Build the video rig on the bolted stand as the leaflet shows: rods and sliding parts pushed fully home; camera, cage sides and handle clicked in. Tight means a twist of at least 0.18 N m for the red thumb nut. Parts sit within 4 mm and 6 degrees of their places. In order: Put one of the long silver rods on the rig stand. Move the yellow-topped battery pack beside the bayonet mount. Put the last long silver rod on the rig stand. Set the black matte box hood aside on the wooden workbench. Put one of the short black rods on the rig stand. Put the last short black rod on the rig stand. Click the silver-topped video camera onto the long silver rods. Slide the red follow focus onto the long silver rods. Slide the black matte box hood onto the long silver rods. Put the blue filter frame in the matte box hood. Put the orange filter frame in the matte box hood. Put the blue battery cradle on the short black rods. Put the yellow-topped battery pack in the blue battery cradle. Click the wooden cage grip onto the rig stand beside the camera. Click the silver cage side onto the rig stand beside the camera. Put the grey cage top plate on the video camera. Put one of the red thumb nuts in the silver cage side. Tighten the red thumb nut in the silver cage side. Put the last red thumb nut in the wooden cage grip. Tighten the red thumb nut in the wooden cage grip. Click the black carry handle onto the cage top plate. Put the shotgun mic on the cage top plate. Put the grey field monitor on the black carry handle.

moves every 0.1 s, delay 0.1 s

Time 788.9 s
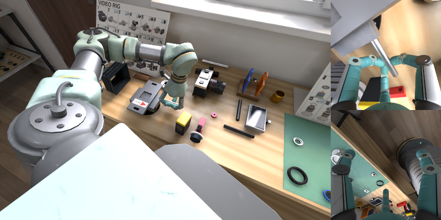C554 R629589218499600500400499507142t500418647i571541647m429541647e620540148 L506629350487599493538511592009t500519631i508493631m496493633e443563356 E544554

Lt500503500i503499500m498499500
Lt500503500i504498500m497499500
Lt500510501i511495500m482492499
Li511495501m480492499
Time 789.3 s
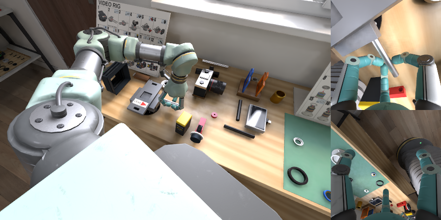C554 R629589218499600500400499507142t500418647i571541647m429541647e620540148 L506629349487599493538511592016t500523631i512491631m493492633e443563356 E544554

Lt500504501m486495500
Lt500497501m495499501
hold
Lm501501500
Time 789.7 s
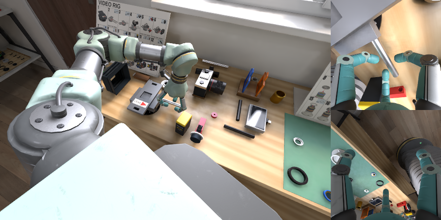C554 R629589218499600500400499507142t500418647i571541647m429541647e620540148 L506629349487599493538511592037t500528632i521487632m477486633e443563356 E544554

L500495500
L500489501
L501480502i501500500
L501472502
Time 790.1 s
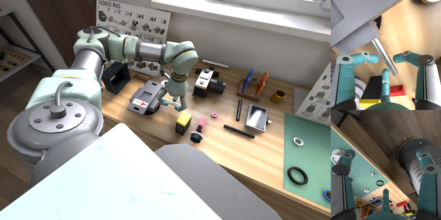C554 R629589217499600500400499507142t500418647i571541647m429541647e620540148 L506627350487599493538511592036t500526633i522487632m477486633e443563356 E544554

L501469502
L500470503
L500478502
hold
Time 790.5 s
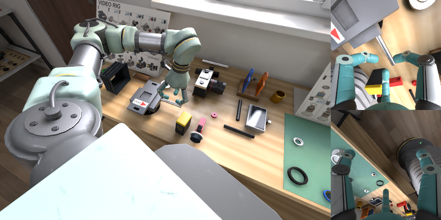C554 R629589218499600500400499507142t500418647i571541647m429541647e620540148 L507617351488599493538511592036t500526633i522487632m477486632e443558357 E544554

L499495500
hold
hold
hold
L499492499
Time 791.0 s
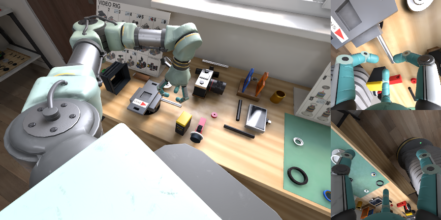C554 R629589217499600500400499507142t500418647i571541647m429541647e620540148 L507615351487599493538511592036t500526633i522487632m477486632e444556357 E544554

L499485499
L499479499
L499479499
L499485500
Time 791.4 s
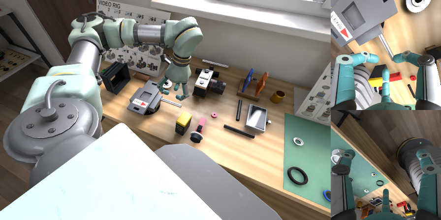C554 R629589217499600500400499507142t500418647i571541647m429541647e620540148 L507611351488599493538511592036t500526633i522487632m477487632e444554358 E544554

L499492500
hold
hold
hold
Lt500502502i502499502m498499502
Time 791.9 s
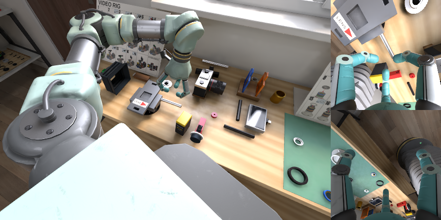C554 R629589217499600500400499507142t500418647i571541647m429541647e620540148 L507608351487599493538511592036t500526633i522487632m477487632e444552358 E544554

Lt500513510i512493511m488494511
Lt500529515i530483516m470483516
Lt500548512i539477512m461478512
Lt500539504i535480503m465480503
Lt500527498i522487498m478487498
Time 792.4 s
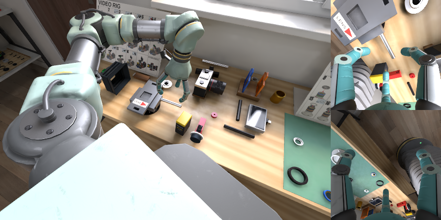C554 R629589217499600500400499507142t500418647i571541647m429541647e620540148 L507608351487599493538511592096t500555648i549472648m451472649e444553358 E544554

hold
hold
Lt500501500
L500499498t500487500i492505500m507504500
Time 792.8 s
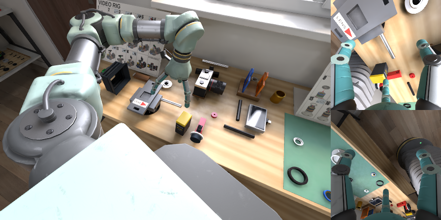C554 R629589217499600500400499507142t500418647i571541647m429541647e620540148 L507608351487599493538511592142t500582647i571459646m429459647e444553358 E544554

L501498496499501500500i489506500m511506500
L502497495498501500500t500489500i490506500m510506500
L503497494498502500500t500493500i491506500m509505500
L504497493497502500500t500495500i490506500m509506500
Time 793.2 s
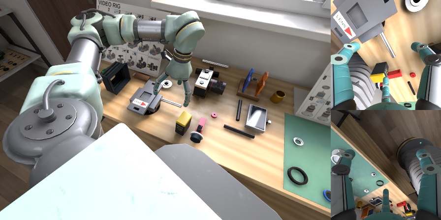C554 R629589217499600500400499507142t500418647i571541647m429541647e620540148 L507608350487599492539512591124t500569647i561465647m439465647e444553358 E544554

L504497491497502501500t500495500i490506500m509506500
L505496490497502501500t500495500i490505500m509505500
L505496489497502501500t500493500i490506500m510505500
L506495488496503500500t500492500i490506500m510505500
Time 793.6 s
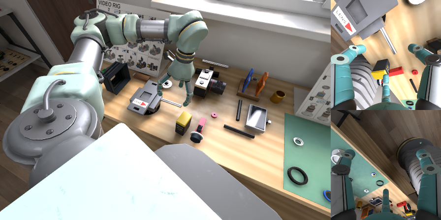C554 R629589217499600500400499507142t500418647i571541647m429541647e620540148 L509607347486598489541516590103t500563647i549472647m449471647e447553358 E544554

L507495487496503500500t500492500i490506500m510506500
L508495486496503500500t500492500i490506500m510506500
L508495486495503501500t500492500i491505500m510506500
L508495486495503501500t500492500i495503500m505503500
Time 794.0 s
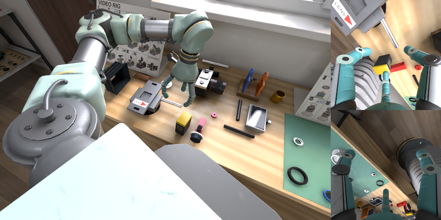C554 R629589217499600500400499507142t500418647i571541647m429541647e620540148 L511606343485598485544520588078t500553647i538478647m461477647e450553359 E544554

L508495486495503501500t500489500i497502500m505503500
L508495485495503500500m501501500
L507495486495503500500t500490498i486508496m515509496
L507495486495503500500t500497500i499500500m501501500
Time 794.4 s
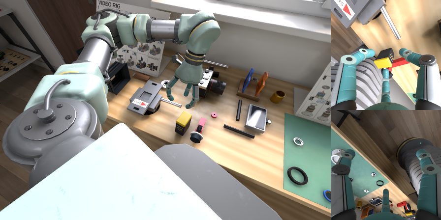C554 R629589217499600500400499507142t500418647i571541647m429541647e620540148 L514604338484597480547526585061t500541647i532482647m467481647e455553359 E544554

L506496487496503500500t500498500
L506496488496503500500
L505496489497502500500t500499500m497498500
L505496491497502500500
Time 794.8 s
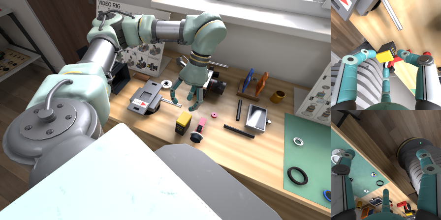C554 R629589217499600500400499507142t500418647i571541647m429541647e620540148 L517603333483595475550530581055t500537647i530482647m470483647e458554360 E544554

L504497492497502500500
L503497492497502500500
L503497493
L502498495498501500500
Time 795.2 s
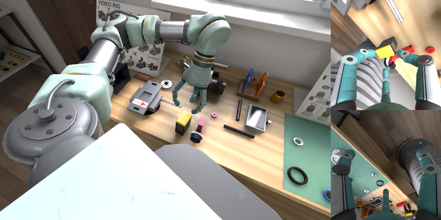C554 R629589217499600500400499507142t500418647i571541647m429541647e620540148 L519602330482594472552533579057t500537647i531482647m468482647e461554360 E544554

hold
L499499499
hold
hold
L498510497501500500500e501510499
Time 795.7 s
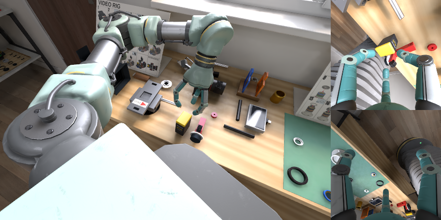C554 R629589217499600500400499507142t500418647i571541647m429541647e620540148 L520602329481594471552535578057t500537647i531482647m468482647e462555360 E544554

L497521495
L496529494
L496529494500501500500
L496527495
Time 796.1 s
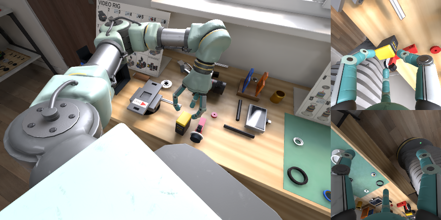C554 R629589217499600500400499507142t500418647i571541647m429541647e620540148 L519608328481594472552534578057t500537647i531482647m468482647e462559359 E544554

L496523496
L497515497
hold
hold
